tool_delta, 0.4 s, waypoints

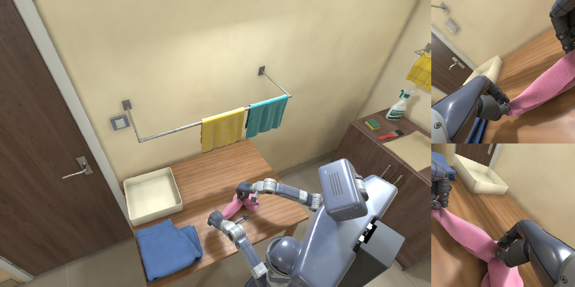R 142 1293 812, -18 98 -2, -80 -14 59, 4, tips 16 31 125, 22 49 125, 3 52 127, -13 48 122, -28 49 110. L 4 1307 674, -16 95 27, 62 31 -72, 1, tips 16 -37 125, 22 -53 126, 4 -53 125, -12 -47 122, -28 -49 109. Base. Camera 2159, 0 72 70, 100 0 0

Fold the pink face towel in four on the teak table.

R500501493500500500509t499502500i499513500m500510499r500514500l501512499 L500500500500500500499t504461479i497525488m500510495r500500500l500500500 B500500500
